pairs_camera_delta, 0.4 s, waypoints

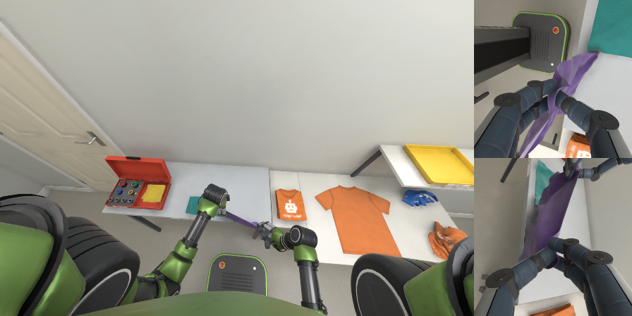R 112 339 774, -60 -11 79, -2 -99 -16, 0, tips 0 -5 144, 12 3 147, -12 2 147. L -68 284 828, 7 80 60, 7 -61 79, 0, tips 0 4 145, 12 -3 148, -12 -5 147. Base. Camera 1036, 0 -59 -81

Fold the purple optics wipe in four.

R: position x=-1 y=+9 z=-3 rotation rx=+0.3 ry=+0.6 rz=+0.1 thumb thumb_x=+0 thumb_y=+20 thumb_z=-11 index index_x=+0 index_y=-18 index_z=-10 middle middle_x=+0 middle_y=-18 middle_z=-10 | L: position x=+0 y=+5 z=-2 rotation rx=-0.1 ry=+0.0 rz=+0.0 thumb thumb_x=+0 thumb_y=-20 thumb_z=-12 index index_x=+0 index_y=+18 index_z=-10 middle middle_x=+0 middle_y=+18 middle_z=-9 | base forward=+0 left=+0 turn_left=+0.0
